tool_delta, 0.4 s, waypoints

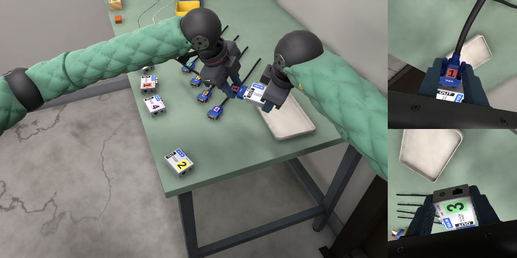R 166 538 600, -6 90 42, -50 34 -79, 49. L 75 537 647, 38 91 15, 48 -34 81, 30. Camera 1495, -4 73 68, 100 5 0

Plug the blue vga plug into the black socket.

R497501500500499500490 L498498500500499501490
